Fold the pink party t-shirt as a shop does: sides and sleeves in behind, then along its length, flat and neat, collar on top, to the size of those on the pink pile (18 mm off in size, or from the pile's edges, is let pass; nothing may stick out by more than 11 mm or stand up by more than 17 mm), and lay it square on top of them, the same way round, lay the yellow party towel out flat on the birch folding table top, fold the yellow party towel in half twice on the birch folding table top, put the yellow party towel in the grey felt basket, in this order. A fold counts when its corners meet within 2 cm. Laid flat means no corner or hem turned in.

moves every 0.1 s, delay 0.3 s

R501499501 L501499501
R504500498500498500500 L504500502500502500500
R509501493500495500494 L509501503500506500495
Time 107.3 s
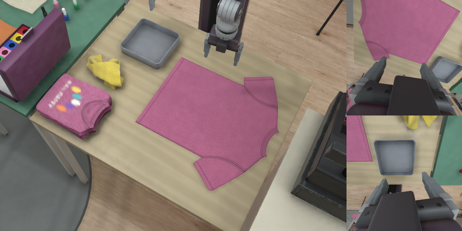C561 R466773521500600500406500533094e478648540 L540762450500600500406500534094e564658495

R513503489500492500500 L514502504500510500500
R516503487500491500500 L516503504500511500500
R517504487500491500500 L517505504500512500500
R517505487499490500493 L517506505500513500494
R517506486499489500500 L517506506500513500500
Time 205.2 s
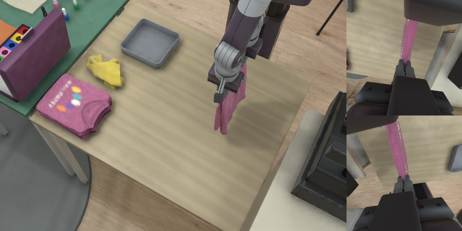C561 R554756439503600508411499546008e542640473 L539754409505599511589500454008e562640433

R488496504500488501500 L502496500500488500500
R487496503500487500500 L502495501500487500500
R486496503500487500500 L502495501500487500500
R485496503500486500500 L502495501500486500500
R485496503500485500500 L502496501500485500500
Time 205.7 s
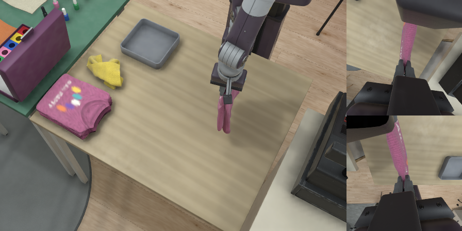C561 R549754441502600508404500528008e539638474 L540752409503599512596500472008e564639433

R485496502500485500500 L501496501500485500500
R484496501500485501500 L501496500500484500500
R484496501500484501500 L501496500500484500500
R484496501500484500500 L501496501500484500500
R484496501500484500500 L500496501500484499500
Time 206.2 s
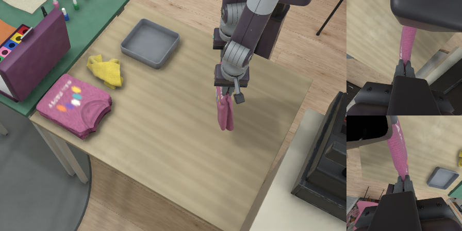C561 R541752441500600509400500502008e535636474 L541751409500599512600500498008e566637433

R483496501500484500500 L500496501500483499500
R483496500500483501500 L499496502500483500500
R483497499500483501500 L499497503500483500500
R484497499500484500500 L499497503500484500500
R483497498500484500500 L499496503500484500500
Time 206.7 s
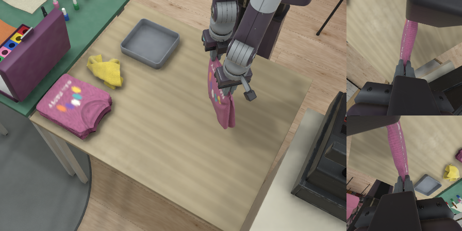C561 R532751441498600509404500474008e531635475 L541749408497599512596500527008e567635433

R483497497499484500500 L499496504499484500500
R484497496499484500500 L499497505499484500500
R484497496500485501500 L498497506500485500500
R485497496500485501500 L498497506500485500500
R485498495500486500500 L498498507500486500500
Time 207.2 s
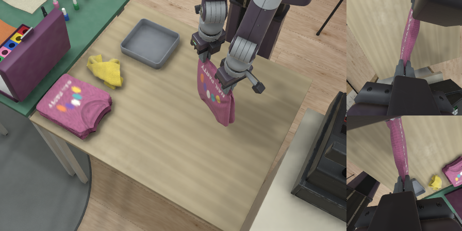C561 R523750439496600507415500447008e526634475 L541748409494599510584500554008e568633434

R486498494500487500500 L498498507500486500500
R486498494500487501500 L498498507500487500500
R487498495499487501500 L498497506500488500500
R488498495499488500500 L498498506500488500500
R489498495500489500500 L498498507500489500500
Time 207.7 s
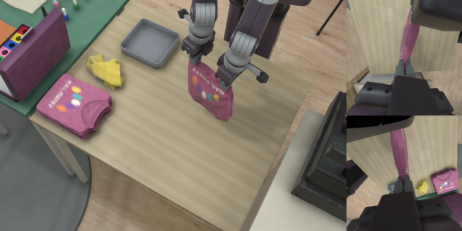C561 R516749435494600506432500427008e522634474 L539747412491599508567500574008e568631436

R490498495500490500500 L498498506500490500500
R491498496500492500500 L498498505500491500500
R495498498500495500500
R498499500 L500499502500498500500
R500499501499499501500
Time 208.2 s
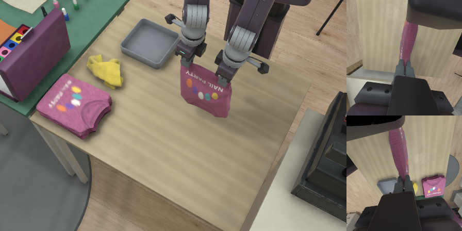C561 R510748432493600505448500415008e519635473 L538747415490599506552500586008e567630438

hold
hold
hold
hold
hold
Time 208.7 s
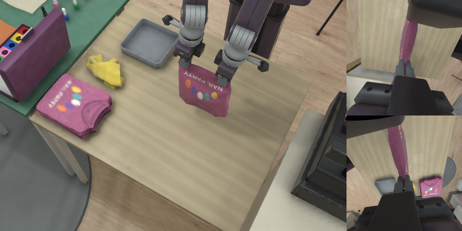C561 R509748432492600504451500413008e519635473 L538746415489599506549500587008e567630439

hold
hold
hold
hold
hold
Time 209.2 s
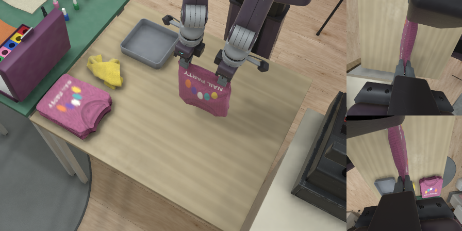C561 R509748432492600504451500413008e519635473 L538747415489599506549500587008e567630439

hold
hold
R497499498500496500500 L499499502500496500500
R493498494500492500500 L496498503501492500500
R490497492500490500500 L494498504501490500500
R489497491500490500500 L494498504502489500500
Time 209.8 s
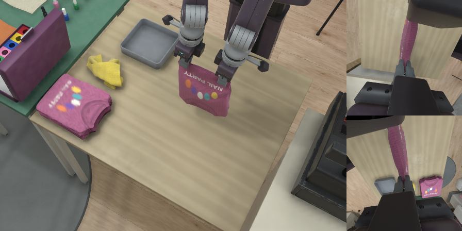C561 R509748432492600504451500413008e519635473 L538746415489599506549500587008e567630439

R488497491500489500500 L494497504502489500500
R488497490499488500500 L493497503502488500500
R488497490499487500500 L493497503501487500500
R489497489500487501500 L493497504501487500500
R488497488500486501500 L492497504502486500500
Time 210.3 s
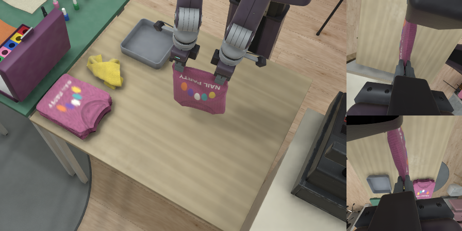C561 R503748427492600503465500406008e516637471 L535746416489599507534498594008e566629440

R488498488500485500500 L491498504502486500500
R489497487499485500500 L490498504502485500500
R489497487499484501500 L490498504502484499500
R490497487499484501500 L491498505502484499500
R491498486500484501500 L491498505502484500500
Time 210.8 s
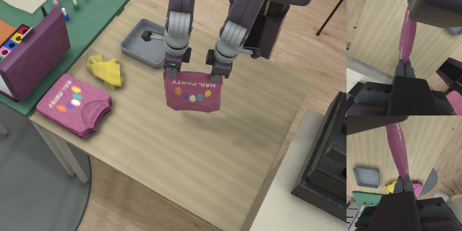C561 R497747421491600501489500401008e513640469 L531745418487599507510495599008e564629441

R493498486500484500500 L490498504502484500500
R494498486499483500500 L489498504503484500500
R494499486499483501500 L489499504503483501500
R495499486499484501500 L489499504502483502500
R496498486499484501500 L488499504502484502500
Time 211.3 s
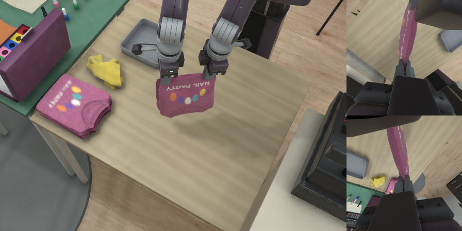C561 R492746413490600499518501402008e510643466 L525744419486599507482491598008e562630442

R496498487499483501500 L488499503503484502500
R496499487499484500500 L488499502503484502500
R496499487499484500500 L488499502502484503500
R497499488499485501500 L488499501502485503500
R498499489499485501500 L488499501502485502500
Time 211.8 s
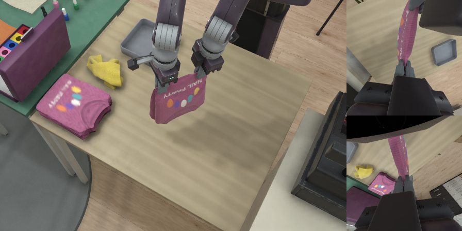C561 R489746405490599495546500411008e509648464 L519744421482598507454486588007e559631443

R499498489499486501500 L489498501502486502500
R500499489499486500500 L489499502502486502500
R500499490499487500500 L489499501502487502500
R500499491499488500500 L490499500502488502500
R501499491499488501500 L490499500502488502500
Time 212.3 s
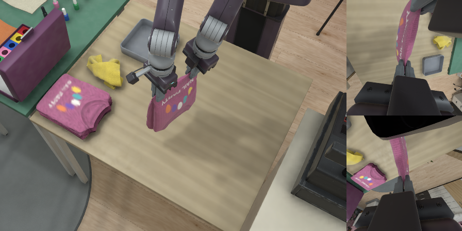C561 R487746398491599492569500427008e508652462 L512744421477597505433480572007e558632444

R502498492499489501500 L491499501502489501500
R502499493499490500500 L492499501502490501500
R502499494499492500500 L493499501501491501500
R501499497499495500500
L499499501500498501500
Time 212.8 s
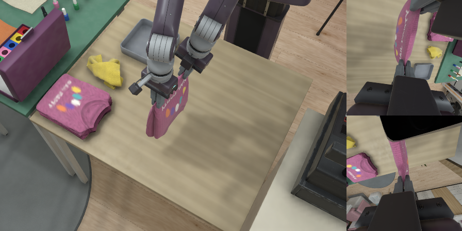C561 R487746393492599490583501444008e507656460 L506744421473596503420476554007e556633445

hold
hold
hold
hold
R501499501
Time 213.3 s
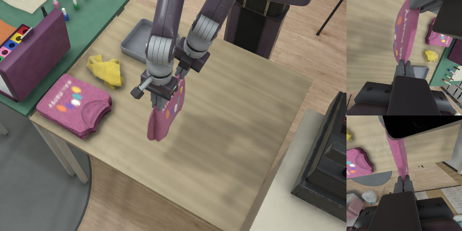C561 R488746391494599488587500451008e507658459 L504744421472596502416474547007e555634445

L502499500
hold
hold
hold
hold
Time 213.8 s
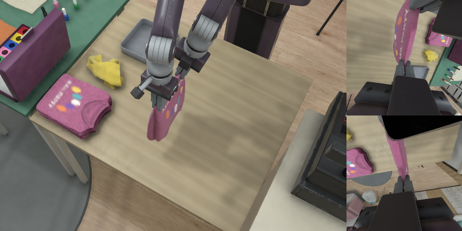C561 R488746391493599488587500450008e507658459 L504744421472596502416474547007e555634445

hold
hold
hold
hold
hold
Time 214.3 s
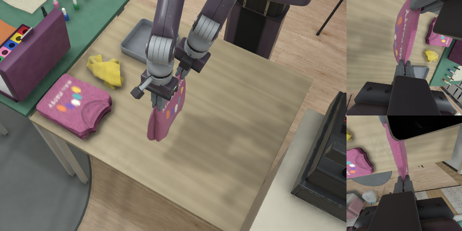C561 R488746391493599488587500450008e507658459 L505744420472596502416474547007e555634445

B501499500
B504491500
R501499501500499500500 B510479500
L497500502 B516466501
B522456501
B526448501
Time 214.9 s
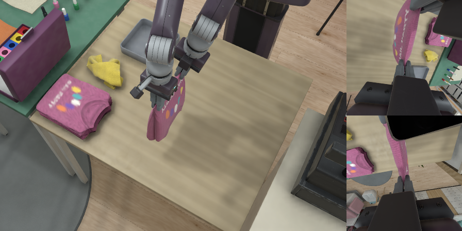C561 R487746391493599488587500450008e506658459 L503744420471596502416474547007e554634445

B528444501
B527444502
B526447502
B523453501
B518463500
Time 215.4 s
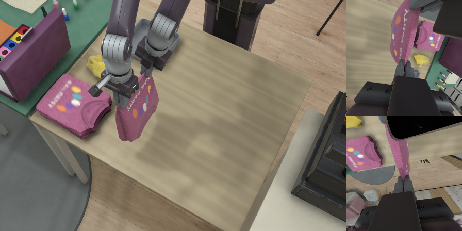C561 R457746393494599488587500451008e480658461 L474745422472596502416474547007e528634447

R503498501 B512476500
B506489500
R506498500500500501500
hold
hold
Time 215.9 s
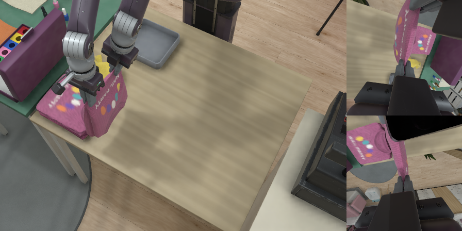C561 R436746394494599488587499452008e457657462 L452745424472596502415475547007e504634449

hold
hold
hold
hold
hold
